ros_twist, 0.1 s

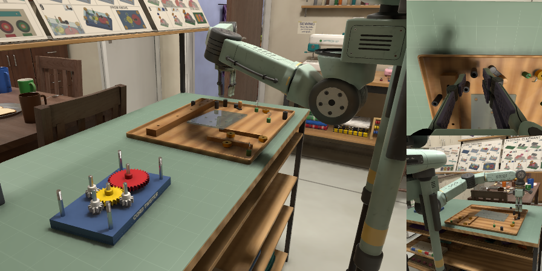R 699 -419 72, 0 0 -100, -100 0 0, 35. Base. Camera 166 795 384, 43 -83 -36, -88 -47 0

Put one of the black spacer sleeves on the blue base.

twist: {linear: {x: -0.001, y: -0.001, z: -0.041}, angular: {x: 0.00, y: 0.00, z: 0.00}}
gripper: {position: 0.035}
cmd_vel: {linear: {x: 0.000, y: 0.000}, angular: {z: 0.00}}
